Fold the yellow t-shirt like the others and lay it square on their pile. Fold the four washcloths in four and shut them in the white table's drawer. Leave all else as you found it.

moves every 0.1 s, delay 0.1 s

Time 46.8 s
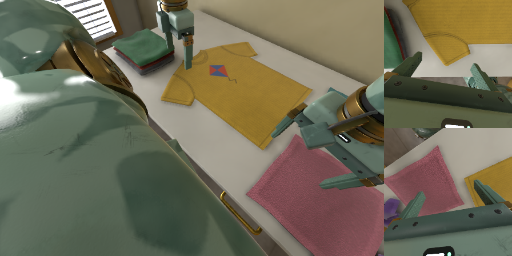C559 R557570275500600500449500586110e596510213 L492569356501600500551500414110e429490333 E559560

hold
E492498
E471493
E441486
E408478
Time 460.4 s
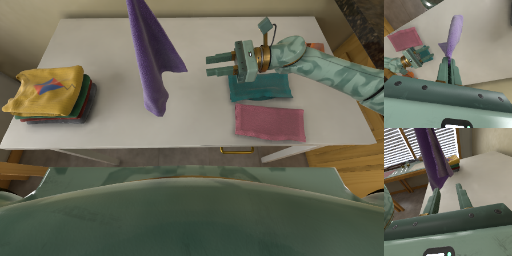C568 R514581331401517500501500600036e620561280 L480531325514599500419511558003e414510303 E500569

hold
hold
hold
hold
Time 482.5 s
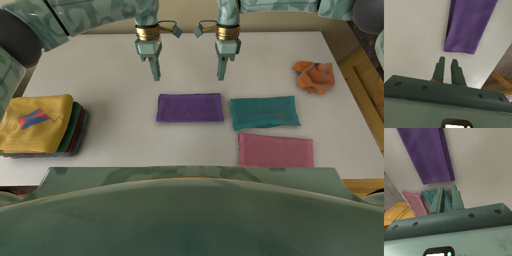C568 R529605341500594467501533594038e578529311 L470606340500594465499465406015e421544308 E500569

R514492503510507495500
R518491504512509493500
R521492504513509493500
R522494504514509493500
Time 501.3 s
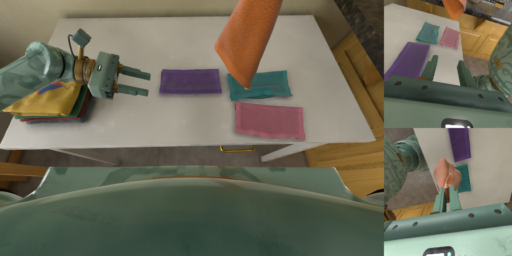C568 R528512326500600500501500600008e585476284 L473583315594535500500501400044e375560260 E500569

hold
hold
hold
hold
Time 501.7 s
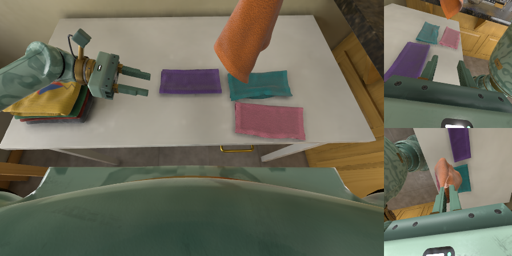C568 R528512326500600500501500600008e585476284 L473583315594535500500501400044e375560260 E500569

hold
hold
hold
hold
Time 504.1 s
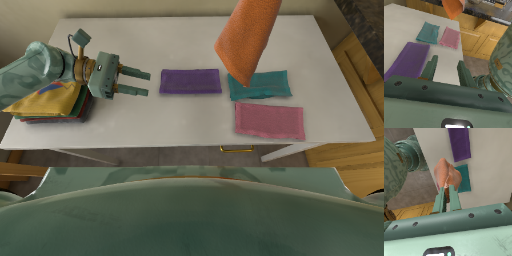C568 R528512326500600500501500600008e585476284 L473583315594535500500501400044e375560260 E500569

hold
hold
hold
hold
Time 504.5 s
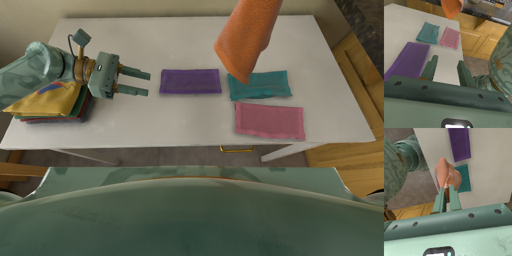C568 R528512326500600500501500600008e585476284 L473583315594535500500501400044e375560260 E500569

hold
hold
hold
hold
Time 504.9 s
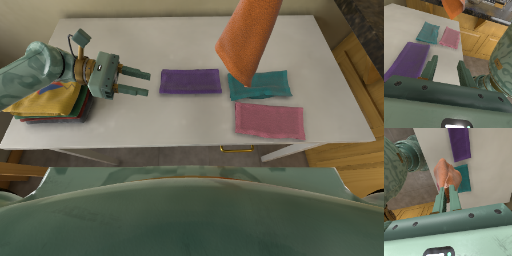C568 R528512326500600500501500600008e585476284 L473583315594535500500501400044e375560260 E500569

hold
hold
hold
hold
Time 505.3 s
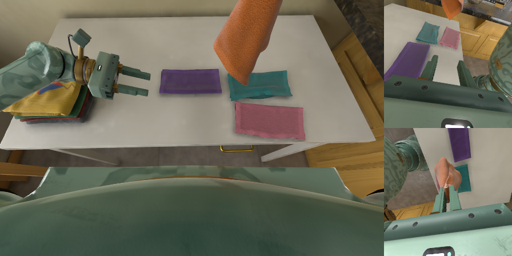C568 R528512326500600500501500600008e585476284 L473583315594535500500501400044e375560260 E500569

hold
hold
hold
hold
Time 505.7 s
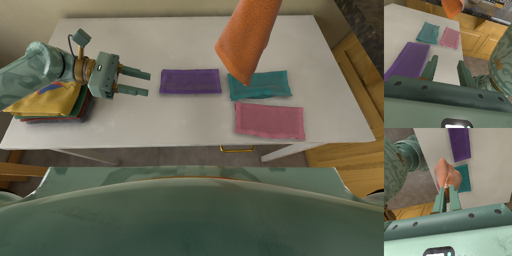C568 R528512326500600500501500600008e585476284 L473583315594535500500501400044e375560260 E500569

hold
hold
hold
hold
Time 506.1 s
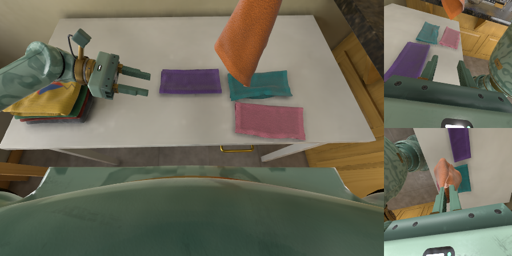C568 R528512326500600500501500600008e585476284 L473583315594535500500501400044e375560260 E500569

hold
hold
hold
hold
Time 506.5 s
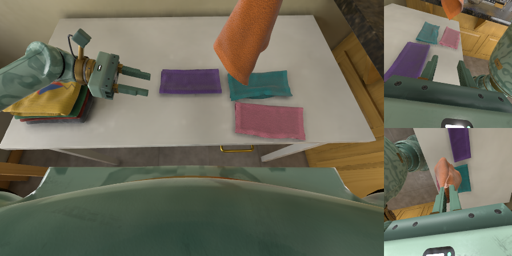C568 R528512326500600500501500600008e585476284 L473583315594535500500501400044e375560260 E500569

hold
hold
hold
hold
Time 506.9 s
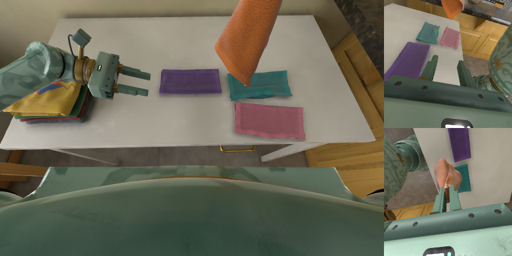C568 R528512326500600500501500600008e585476284 L473583315594535500500501400044e375560260 E500569

L501499499500500500510
R500497499500503500500 L503498499500500498500
R500495499500507500500 L507495499500499495500
R500493500500510500500 L511493499501498492500
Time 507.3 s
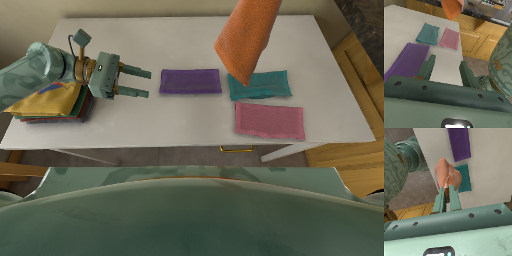C568 R528511326500600500505500600008e584476284 L474582315595532501501500400054e375561260 E500569

R500491500500512500500 L513491499501498490500
R500491499500513500500 L514491499501498489500
R500491499500513500500 L514491499501499489500
R501490499500513500500 L514491499501499489500
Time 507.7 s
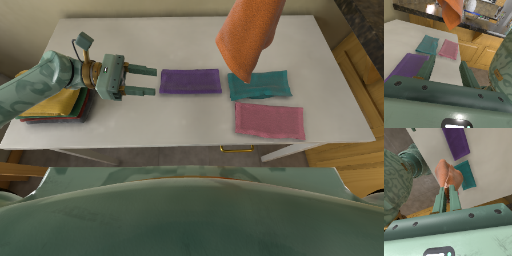C568 R528507326500600500524500597009e582475283 L480579315599517503503502400054e377567260 E500569

R501490500501514500500 L514491499501498489500e512524495
R500490499500514499500 L514492499501497489500e515529492
R500490499500513499500 L514493498501498489500e517530491
R500490500500513500500 L514493499501498489500e520530491
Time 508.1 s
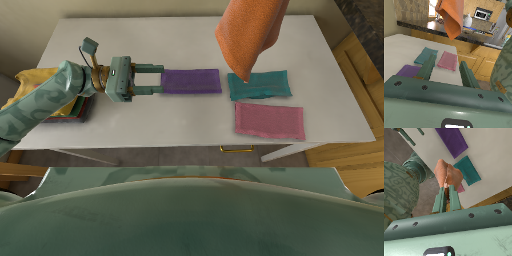C568 R528503326500600500543500590008e580473281 L486575314600501506506503400054e383578257 E500569

R500491500500513500500 L514494499501498489500e522530490
R500491499500513500500 L514494499500498490500e525530489
R500491499501513500500 L513495499500498490500e527528489
R500490499501514500500 L513495499501498489500
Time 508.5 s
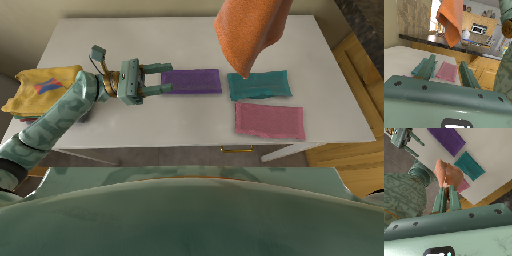C568 R528500326500600500560500580008e578471280 L492573314599485508508502400054e394590253 E500569

R500491499500514500500 L514495499501498489500
R500491500500513500500 L514495499501498490500
R500491500500513500500 L514496499501498490500e528520491
R500490499500513500500 L514496498501498490500e533522489
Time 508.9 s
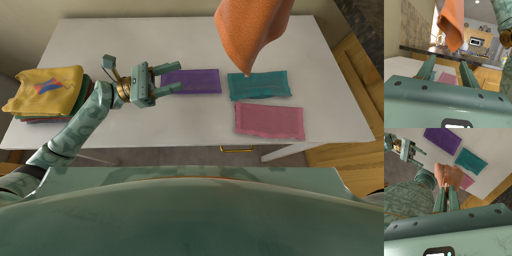C568 R528496326500600500575500567006e576470279 L498571314595470510511502401054e405599249 E500569

R501490499500514500500 L514496499501498490500e533519489
R500491500500514500500 L514496499501498490500
R500491500500513499500 L513496498501499490500
R500491499500513499500 L513496499500499490500e533512490
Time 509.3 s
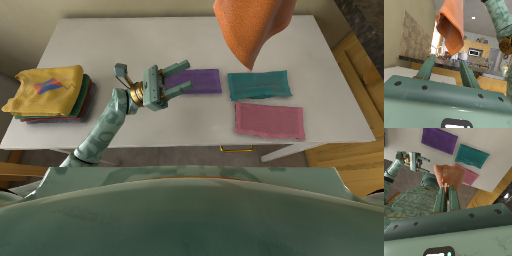C568 R529492326500600500586500550006e572468278 L504570313589456512514502401054e418606245 E500569

R500491499500513500500 L514496499500498490500e538512488
R500491499500513500500 L514497499501498490500e537510489
R500491500501513500500 L514498499501498490500e536507490
R500493500501511500500 L511498499501499492500e531504491
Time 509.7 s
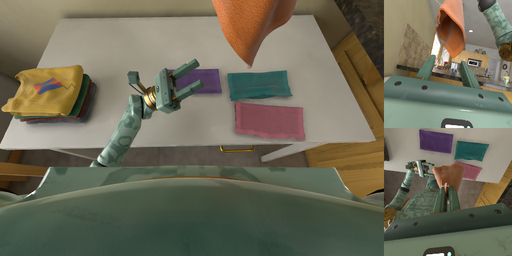C568 R528488326500600500595500532006e569467276 L510568313581443513516501401054e434610241 E500569

R500495499500507500500 L507498499500499494500e522502494
R500497499500504500500 Le511501496
hold
hold
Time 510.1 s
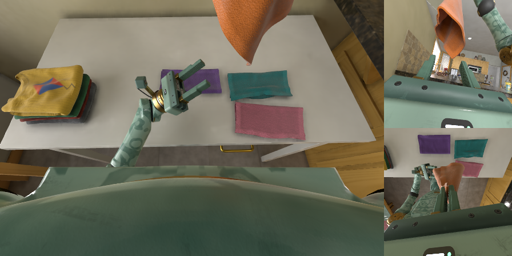C568 R528487326500600500597500525006e568467276 L512568313578438514517500401054e440611239 E500569

hold
hold
hold
hold
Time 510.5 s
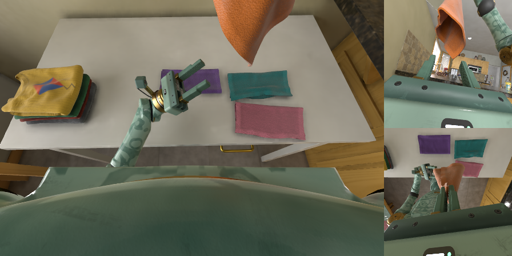C568 R528487326500600500597500526006e568467276 L512568313578438514517500401054e440611239 E500569

hold
R497500501500501500500 L499500500502499500493
R494501503500503501500 L498500501503498499500
R490502505501505502500 L496500502505497498500
R489502506501507502500 L494500503506496498500
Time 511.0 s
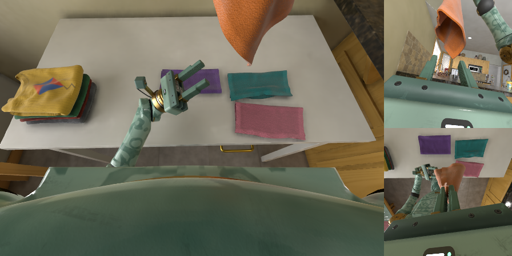C568 R527487327499600500597501523006e566468277 L511568313577437513519503402047e441611239 E500569

R488501507501507502500 L494500503507496499500
R487501507502507503500 L494501503507496499500e509500501
R487501507502507503500 L494501503507496498500e513500500
R488501507502507502500 L495501502506496498500e512500500
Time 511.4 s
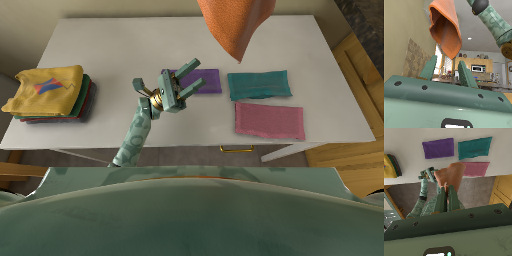C568 R521488330496600503599504513006e563469280 L509568315575434511525512404047e445611240 E500569

R488501507501507502500 L495500502506496498500e508499502
R487502507501506502500 L494500503507496498500e505499503
R487502507502506503500 L494500503507496499500
R487502507502507503500 L494501503507496499500
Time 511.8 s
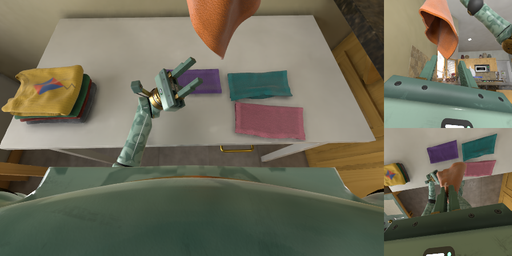C568 R516489333493600505600507503006e559471282 L506569316572431509531521407047e448610241 E500569

R488501507501507502500 L494500502507496498500
R488501507501506502500 L495500502506496498500e510499503
R490501505501505502500 L496500502505497499500e512499502
R494501503501504501500 L498500501503498499500e510499501
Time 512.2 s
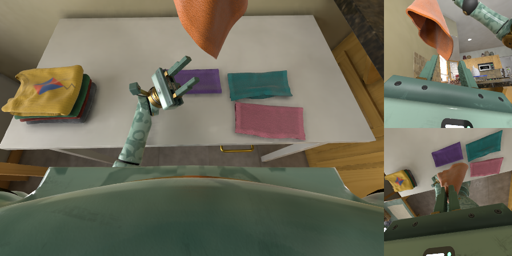C568 R511490336490599507599510494006e554473284 L504569317570429506537529412047e451610242 E500569

R497500501501502501500 L499500500502499499500
L499500500
hold
hold
